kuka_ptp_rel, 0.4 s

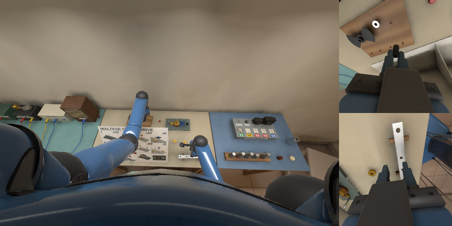R joints -18 -16 104 2 -88 100, 316 -131 66, -1 4 -100, -99 -13 1, 35. L joints 1 22 67 -7 -100 -37, 520 247 109, -20 12 -97, -59 -81 2, 15. Torso joints 831. Base. Camera 97 6 941, 51 5 -86, 9 -100 0

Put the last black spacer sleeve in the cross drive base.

R: PTP_REL {A1 -2.42, A2 -1.46, A3 -1.89, A4 -1.86, A5 3.20, A6 4.11}
L: PTP_REL {A1 -9.26, A2 -0.29, A3 1.75, A4 -2.24, A5 0.37, A6 -6.41}
L: GRIP(0.0)
